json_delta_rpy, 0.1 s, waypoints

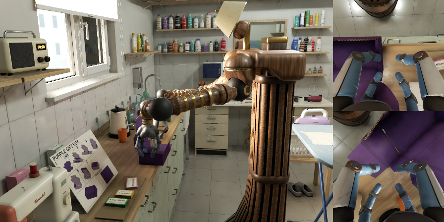R 640 -209 980, 18 25 -95, 98 7 21, 71, tips 0 -47 178, 44 0 177, 0 44 177, -44 0 177. L 597 143 974, 1 -1 -100, -69 72 -1, 63, tips 0 42 179, 42 0 178, 0 -41 178, -43 0 179. Base. Camera 176 1763 1631, 18 -96 -23, -98 -18 -3

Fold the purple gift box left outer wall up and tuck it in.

{"right": {"position": {"x": 0.4, "y": 0.3, "z": -0.6}, "rotation": {"roll": 0.0, "pitch": -0.1, "yaw": -0.1}, "grip": 0.41, "thumb": {"thumb_x": 0.0, "thumb_y": -2.5, "thumb_z": 1.1}, "index": {"index_x": 5.0, "index_y": 0.0, "index_z": 2.2}, "middle": {"middle_x": 0.0, "middle_y": 5.7, "middle_z": 1.2}, "ring": {"ring_x": -5.7, "ring_y": 0.0, "ring_z": 1.3}}, "left": {"position": {"x": -0.6, "y": 0.2, "z": -9.4}, "rotation": {"roll": -0.2, "pitch": 0.3, "yaw": -0.2}, "grip": 0.33, "thumb": {"thumb_x": 0.0, "thumb_y": 0.3, "thumb_z": 0.9}, "index": {"index_x": 0.8, "index_y": -0.5, "index_z": 1.0}, "middle": {"middle_x": 0.4, "middle_y": -1.4, "middle_z": 1.2}, "ring": {"ring_x": 0.2, "ring_y": 0.3, "ring_z": 0.0}}, "base": {"forward": 0.2, "left": -0.1, "turn_left": 0.0}}
